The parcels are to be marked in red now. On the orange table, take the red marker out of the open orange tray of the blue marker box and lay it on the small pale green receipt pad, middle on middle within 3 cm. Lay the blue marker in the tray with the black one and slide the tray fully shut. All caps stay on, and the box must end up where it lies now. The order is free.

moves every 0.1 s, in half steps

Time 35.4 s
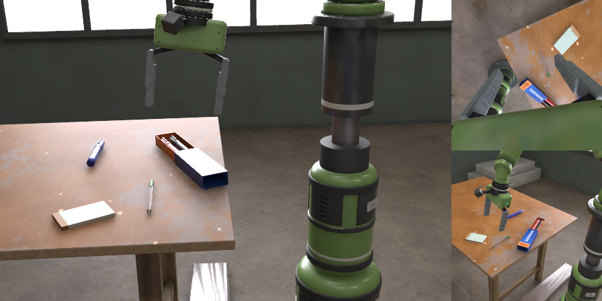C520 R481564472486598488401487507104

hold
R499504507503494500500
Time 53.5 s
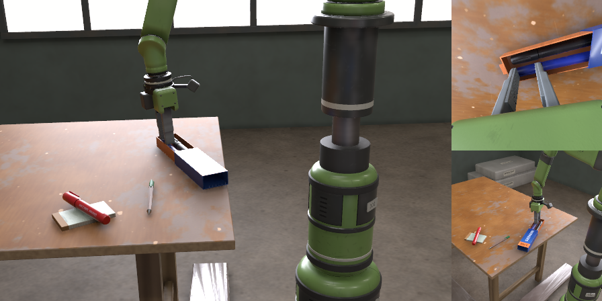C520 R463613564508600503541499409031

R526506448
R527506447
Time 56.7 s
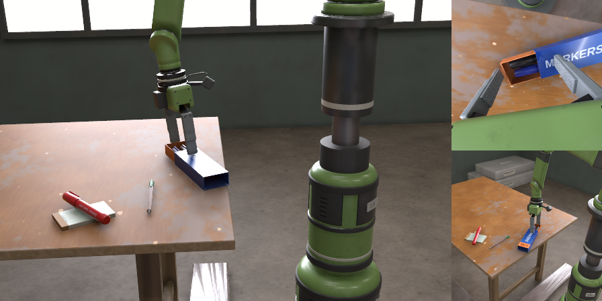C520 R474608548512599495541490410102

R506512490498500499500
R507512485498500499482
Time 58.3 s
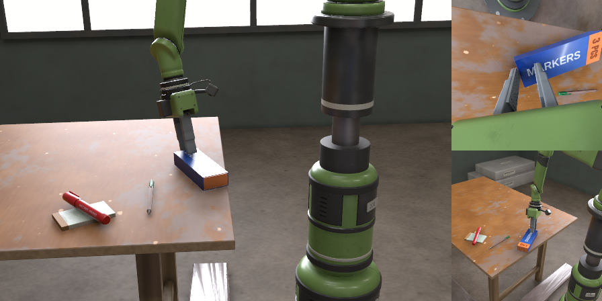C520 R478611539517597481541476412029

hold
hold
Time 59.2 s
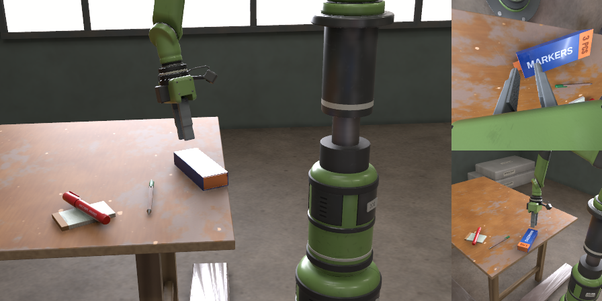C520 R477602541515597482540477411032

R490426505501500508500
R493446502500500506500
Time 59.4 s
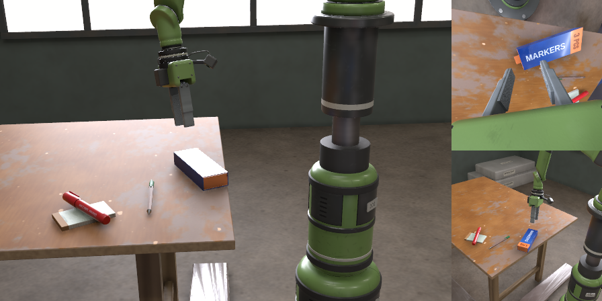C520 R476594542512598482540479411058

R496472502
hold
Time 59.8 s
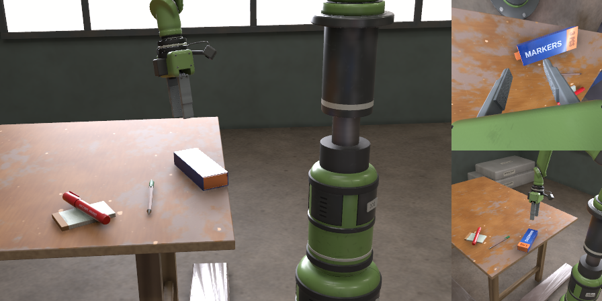C520 R475590542511598482541479411061

hold
hold
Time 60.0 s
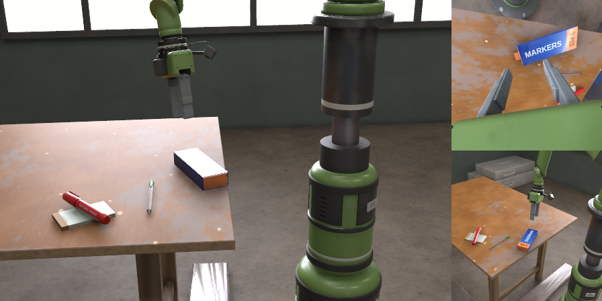C520 R475590542511598482541479411061

hold
hold
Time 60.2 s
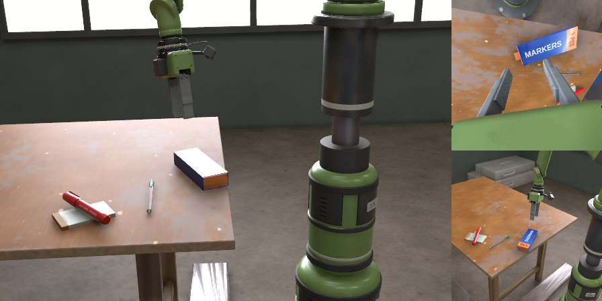C520 R475590542511598482541479411061

hold
hold
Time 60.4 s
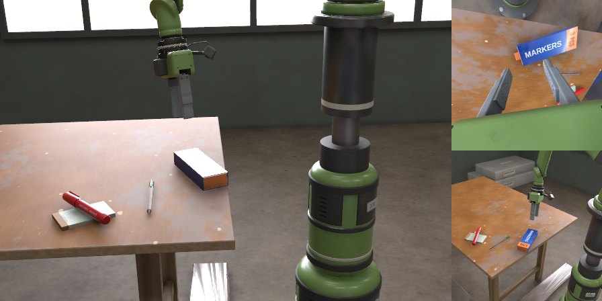C520 R475590542511598482541479411061

done
